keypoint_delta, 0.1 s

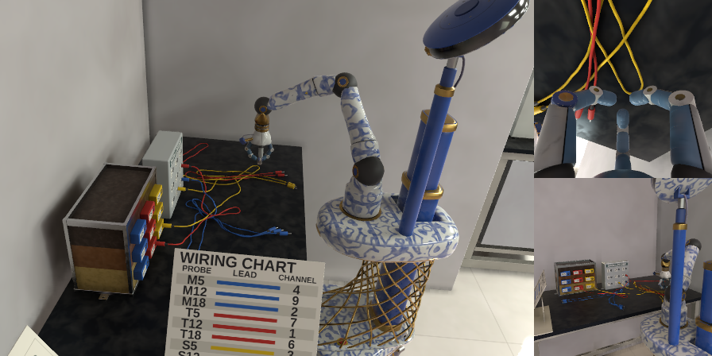R 36 946 1761, -1 100 2, -7 -3 100, 22, tips 0 -19 132, 17 9 133, -16 9 133. Base. Camera 990, 4 50 86, 100 -7 0

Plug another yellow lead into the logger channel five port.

R501509500500501496500500505t500500500i500500500m500500500
